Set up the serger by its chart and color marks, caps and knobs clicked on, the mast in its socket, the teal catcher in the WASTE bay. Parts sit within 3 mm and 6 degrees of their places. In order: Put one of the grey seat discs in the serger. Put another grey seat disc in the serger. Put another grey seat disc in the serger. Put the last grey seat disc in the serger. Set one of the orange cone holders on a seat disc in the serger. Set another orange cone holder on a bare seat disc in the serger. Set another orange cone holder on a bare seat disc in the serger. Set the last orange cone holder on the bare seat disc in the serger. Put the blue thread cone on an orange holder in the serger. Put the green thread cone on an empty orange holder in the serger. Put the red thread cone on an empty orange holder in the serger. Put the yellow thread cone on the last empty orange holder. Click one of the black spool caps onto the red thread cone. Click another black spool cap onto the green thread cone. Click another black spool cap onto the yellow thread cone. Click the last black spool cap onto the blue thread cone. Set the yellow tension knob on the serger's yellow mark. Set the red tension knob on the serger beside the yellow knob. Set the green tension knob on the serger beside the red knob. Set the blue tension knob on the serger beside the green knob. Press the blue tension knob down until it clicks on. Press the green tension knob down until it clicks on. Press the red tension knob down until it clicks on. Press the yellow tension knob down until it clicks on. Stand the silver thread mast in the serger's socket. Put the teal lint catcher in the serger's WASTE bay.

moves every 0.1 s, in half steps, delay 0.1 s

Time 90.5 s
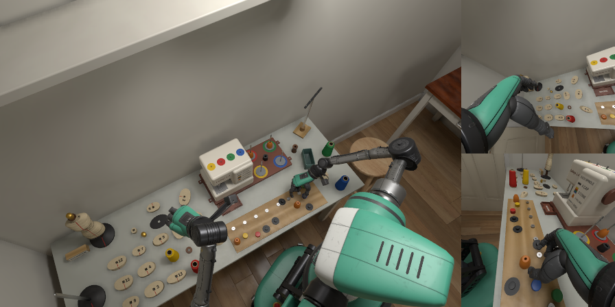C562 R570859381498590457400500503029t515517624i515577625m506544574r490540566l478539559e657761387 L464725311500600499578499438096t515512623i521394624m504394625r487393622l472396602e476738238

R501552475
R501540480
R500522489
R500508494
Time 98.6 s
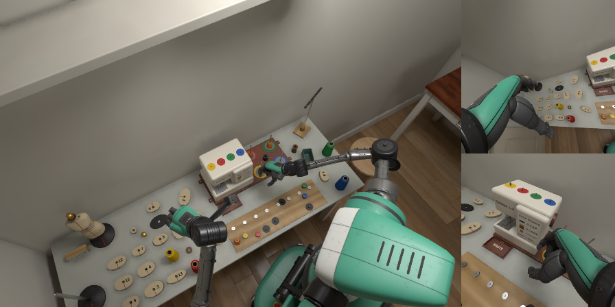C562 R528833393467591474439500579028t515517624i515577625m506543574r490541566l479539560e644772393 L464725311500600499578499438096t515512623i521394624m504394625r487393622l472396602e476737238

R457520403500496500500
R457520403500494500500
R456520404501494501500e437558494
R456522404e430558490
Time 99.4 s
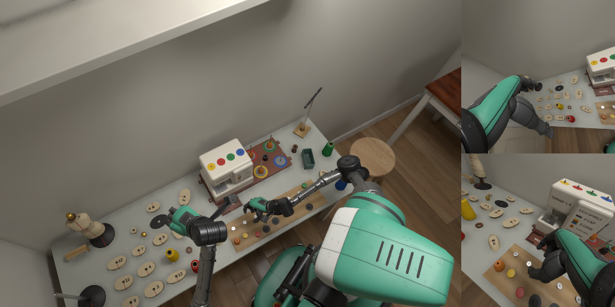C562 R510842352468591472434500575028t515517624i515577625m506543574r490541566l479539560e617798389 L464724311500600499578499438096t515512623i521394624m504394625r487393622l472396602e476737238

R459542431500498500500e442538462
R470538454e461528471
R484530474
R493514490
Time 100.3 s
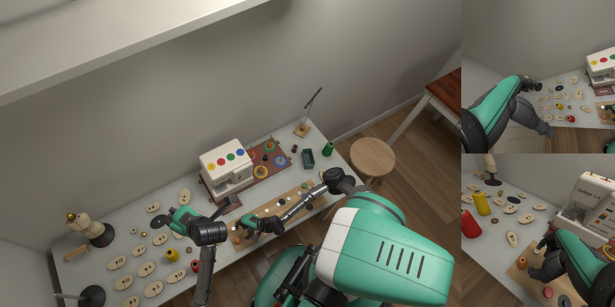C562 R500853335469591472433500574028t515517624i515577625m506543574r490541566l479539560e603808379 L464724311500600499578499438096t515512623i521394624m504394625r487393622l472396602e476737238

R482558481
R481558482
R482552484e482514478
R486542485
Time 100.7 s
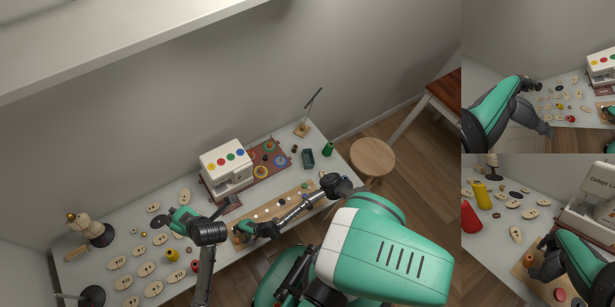C562 R497862333469591472433500574028t515517624i515577625m506543574r490541566l479539560e600812374 L463725311500600499578499438096t515512623i521394624m504394625r487393622l472396602e476737238

R492522491
hold
hold
hold
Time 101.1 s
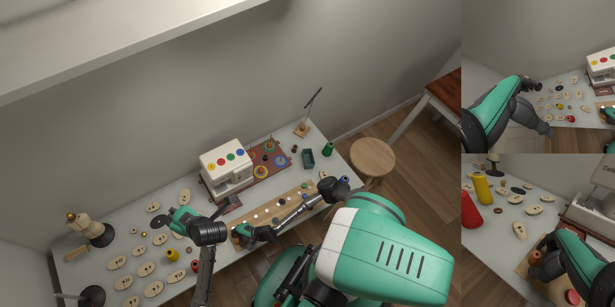C562 R494870330469591472433500574028t515517624i515577625m506543574r490541566l479539560e598814371 L463725311500600499578499438096t515512623i521394624m504394625r487393622l472396602e476737238

Rt500502500i500497500
Rt500508500i500492500
Rt500512500i500488500
Rt500511500i500488500
Rt500510500i500489500
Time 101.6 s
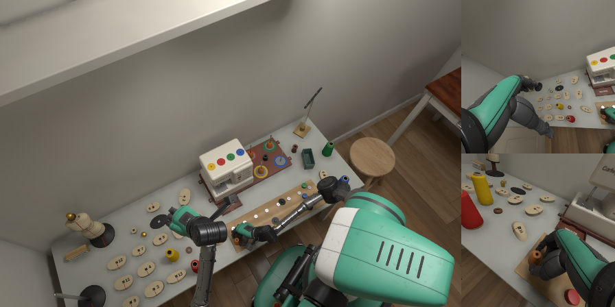C562 R494869330469591472433500574016t515525624i515569626m506543574r490541566l479539560e598814371 L463725311500600499578499438096t515512623i521394624m504394625r487393622l472396602e476737238

Rt500502499i500495498
Rt501508497i502489496m500500497r500500497l500501498
Rt502515495i503484494l501500497
R500496500t501517495m500500497r500500497l501500497
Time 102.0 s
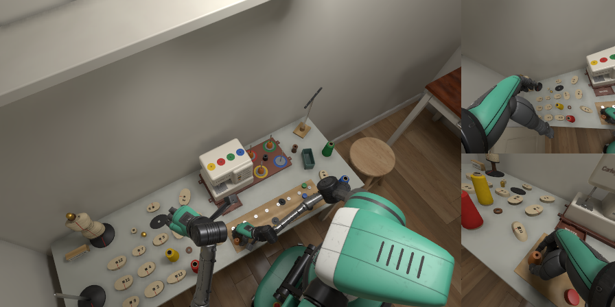C562 R494869330469591472433500574015t515525624i516566625m506543573r490541565l479539558e598814371 L464725311500600499578499438096t515512623i521394624m504394625r487393622l472396602e476737238

R503476503t502518495i502484495m500500497r500500497l501500497
R505454511m500500497r500500497
R516436532500498500500m500500497r500500497l500500498
R530430555500496500500m500500497r500500497l500500498e537460553
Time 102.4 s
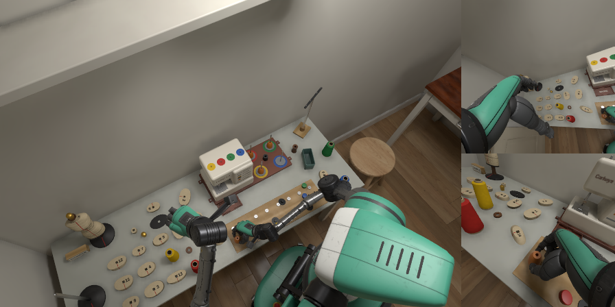C562 R495863332469591472433500574014t515525624i516566625m506543569r490540561l479539555e599813373 L463725311500600499578499438096t515512623i521394624m504394625r487393622l472396602e476737238

R539436573500496500500e552448561
R546446583500494500500m500500497r500501497l500501498
R549452586500494500500
R551458586499494499500
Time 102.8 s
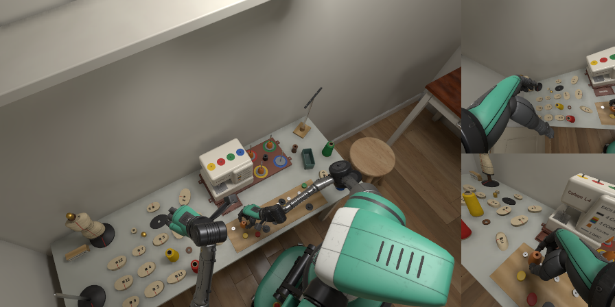C562 R504850348469591471430499572014t515526624i516566625m506544565r491541558l479540553e610803385 L464724311500600499578499438096t515512623i521394624m504394625r487393622l472396602e476737238

R551460589499492499500m500501498r499501499l500501499
R551462589500492500500
R551466589500492500500e570426522
R553466591500492500500m500501499r500501499l500501499e566424515
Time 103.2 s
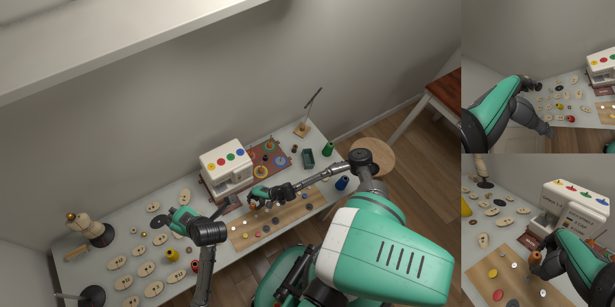C562 R515841367471591469426500568015t515526624i516566625m506544563r490542557l478541551e626789392 L464725311500600499578499438096t515512623i521394624m504394625r487393622l472396602e476737238

R551466592500492500500
R553468591499494499500
R553470591499494499500
R553470591500492500500
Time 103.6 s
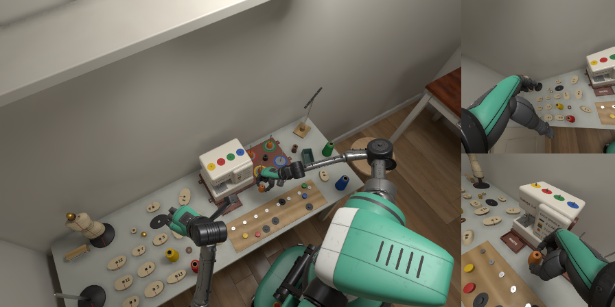C562 R525835384473591468423500564015t515526624i516566625m506545562r490543556l478542551e641774394 L464725311500600499578499438096t515512623i521394624m504394625r487393622l472396602e476738238

R553472593500492500500
R553474593500492500500
R554480592499494499500
R553484591500494497500
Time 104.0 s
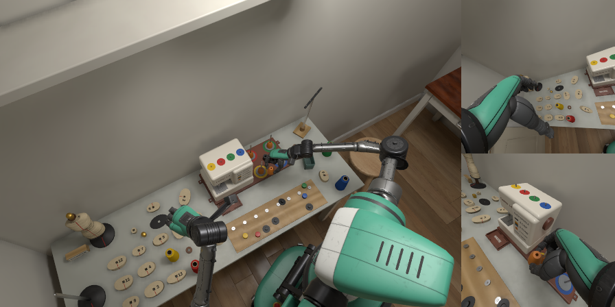C562 R537829407475591466420499559015t515526624i516566625m506545562r490543556l478542551e650765391 L464724311500600499578499438096t515512623i521394624m504394625r487393622l472396602e476738238

R553488593501494499500
R551496592500494500500
R547510588
R540522575500496500500
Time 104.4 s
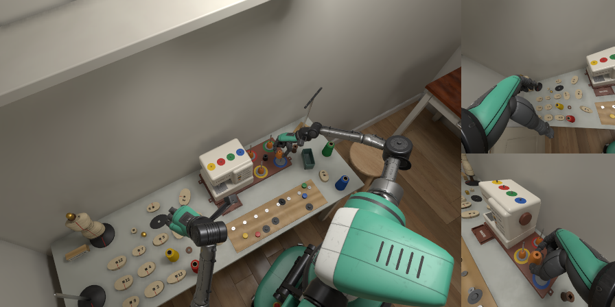C562 R549827428476591466417500556015t515526624i516566625m506545562r490543556l478542551e652763390 L464724311500600499578499438096t515512623i521394624m504394625r487393622l472396602e476738238

R527534552
R516536529
R507526510
R503508503501500499500
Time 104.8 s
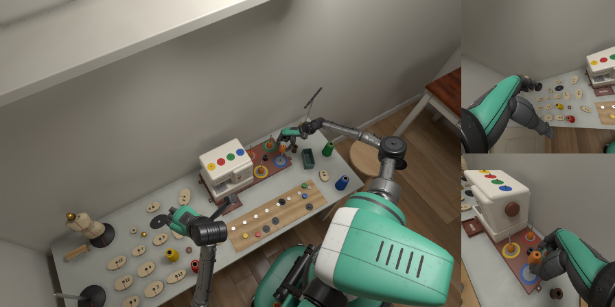C562 R554834438477591465417500555015t515526624i516566625m506545562r490543556l478542551e649766392 L464725311500600499578499438096t515512623i521394624m504394625r487393622l472396602e476738238

hold
hold
R500508500
R501518499501500499500
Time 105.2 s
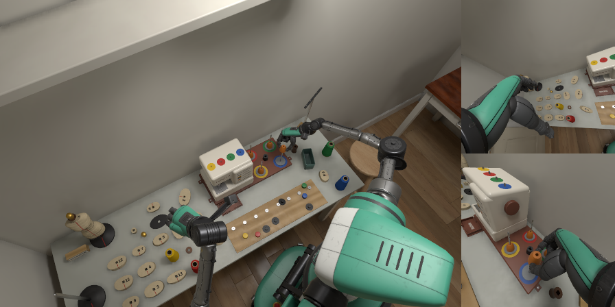C562 R554834438477591465417500555015t515526624i516566625m506545562r490543556l478542551e649767392 L464724311500600499578499438096t515512623i521394624m504394625r487393622l472396602e476738238

R501522499
R500524500
R500540500
R499558499
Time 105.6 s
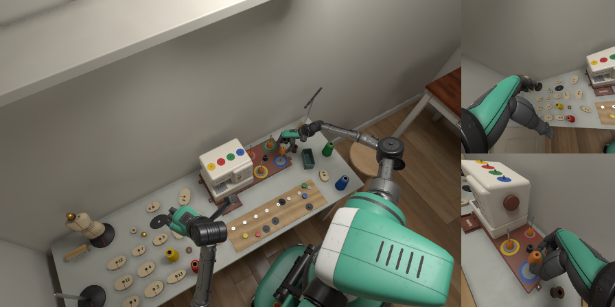C562 R554840438478591466417500555015t515526624i516566625m506545562r490543556l478542551e648768392 L464724311500600499578499438096t515512623i521394624m504394625r487393622l472396602e476738238

R499574499
R500582500e473534503
R501576499e473532503
R499562499e479528501
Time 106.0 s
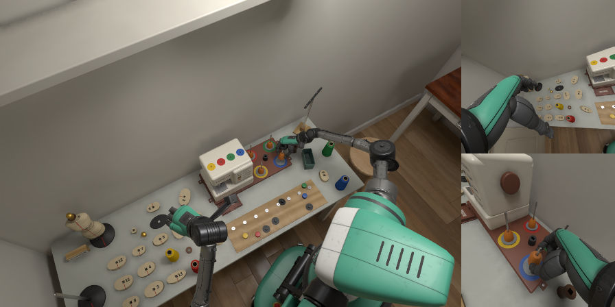C562 R554856438478591465417500555015t515525624i516566625m506545562r490543556l478542551e643775393 L464724311500600499578499438096t515512623i521394624m504394625r487393622l472396602e476737238

R500546497
R500530497
R499514499
hold
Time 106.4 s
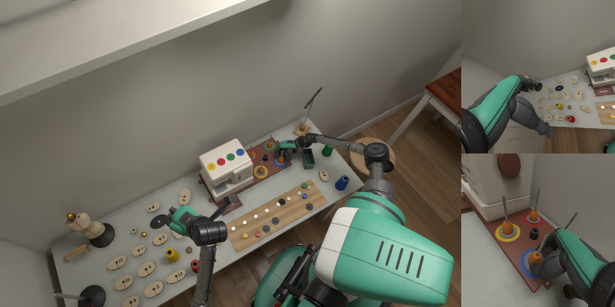C562 R554865437477591466417500555015t515526624i516566625m506545562r490543556l478542551e639780393 L464725311500600499578499438096t515512623i521394624m504394625r487393622l472396602e476738238

hold
hold
Rt501513497i501488497
Rt500504499i500496499
Rt500499500i500501500
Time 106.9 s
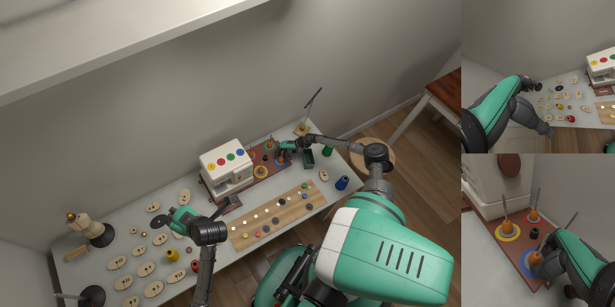C562 R554865437477591466417500555016t515525624i515566625m506545562r490543556l478542551e639780393 L464725311500600499578499438096t515512623i521394624m504394625r487393622l472396602e476738238

Ri501501500
Rt501498500i501501500
Rt501498500i501502500
Rt501494500i500506500m500499502r500499502l500499501
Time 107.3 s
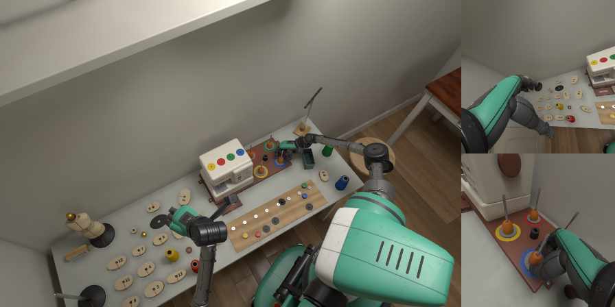C562 R553865437477591466417500555019t515523624i516569625m506545562r490543556l478542551e639780393 L464725311500600499578499438096t515512623i521394624m504394625r487393622l472396602e476738238

Rt500489500i499512500m500499505r500497503
Ri499511500m500499506r500498506l501498505
Rm500500506r500499504l501499504
Rt500497500i500503500m500500506r500500503l501499506
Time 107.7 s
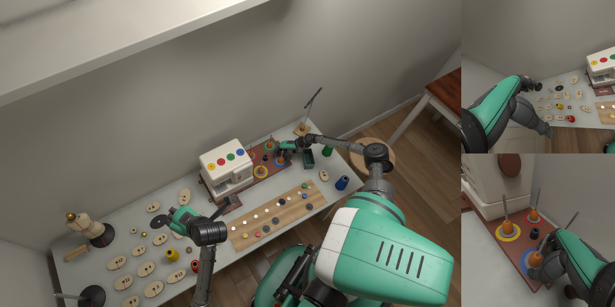C562 R553865437477591466417500555034t515513624i515580625m506544568r490540560l478540554e639780393 L464725311500600499578499438096t515512623i521394624m504394625r487393622l472396602e476738238

Rm500500505r500500502
Rr500500502l500499504
Rr500500502l500500502
R501496501r500500502l500500501
R505480509r500500502
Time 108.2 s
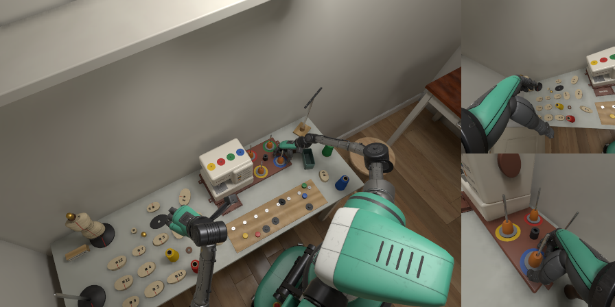C562 R554865437477591466417500555037t515511624i515582625m506544574r490540564l479539559e639780393 L464725311500600499578499438096t515512623i521394624m504394625r487393622l472396602e476738238

R511460514500498500500
R518444522500494500500
R526438525500488500500
R543438522499478501500
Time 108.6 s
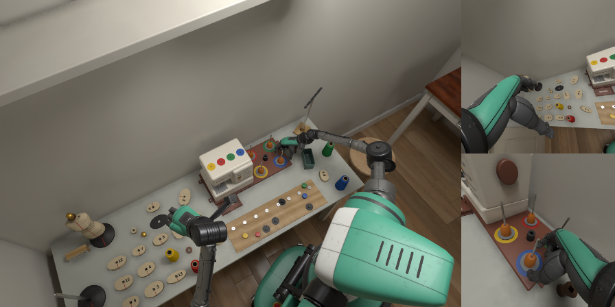C562 R556858440478591466416500554037t515511624i515582625m506544574r490540566l479539560e641777393 L464725311500600499578499438096t515512623i521394624m504394625r487393622l472396602e476738238

R559440513497468500500
R568442499497464500500
R568448485496466501500
R557458479497476500500
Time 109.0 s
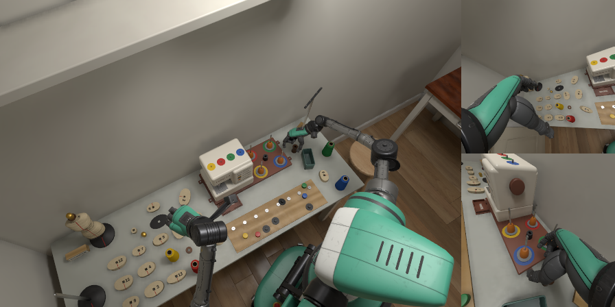C562 R568845443486591461406500535037t515511624i515582625m506544574r490540566l479539560e645772393 L464725311500600499578499438096t515512623i521394624m504394625r487393622l472396602e476738238

R542468480499486501500
R523482486499492501500
hold
R500500500499500499500
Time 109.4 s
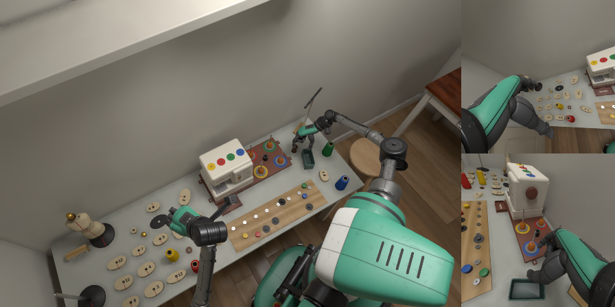C562 R577838439490591459403499523037t515511624i515582625m506544574r490540566l479539560e650767391 L464724311500600499578499438096t515512623i521394624m504394625r487393622l472396602e476738238

hold
hold
B500500499
B498503491
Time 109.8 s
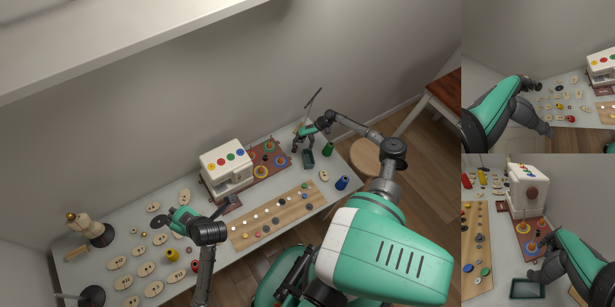C562 R577838439490591459403500523037t515511624i515582625m506544574r490540566l479539560e650767391 L464725311500600499578499438096t515512623i521394624m504394625r487393622l472396602e476738238

B495508477
B492514460
B489518447
B487522437
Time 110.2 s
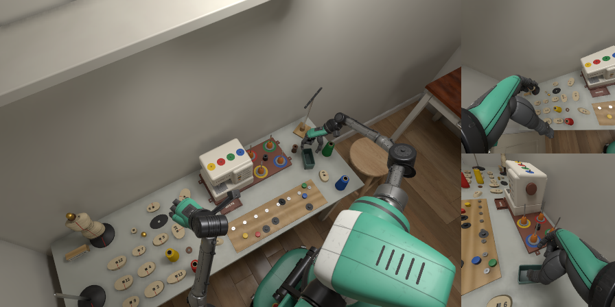C562 R590839435487590459405500531037t515511624i515582625m506544574r490540566l479539560e656767383 L466725318500600499573499431096t515512623i521394624m504394625r487393622l472396602e473738242

B487524432
B487524431
B488522435
B489519444
